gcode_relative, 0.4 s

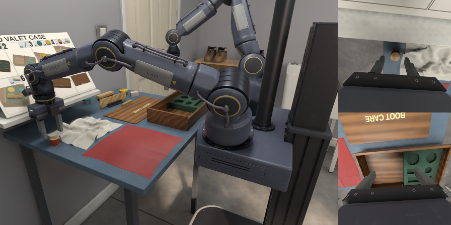R 416 -159 155, 0 0 -100, 0 -100 0, 110. L 666 339 58, 0 0 -100, 0 -100 0, 56. Base. Camera -61 790 451, 42 -82 -39, -89 -46 1

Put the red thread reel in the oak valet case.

T2 G91 G1 X-0.4 Y-3.0 Z-17.6
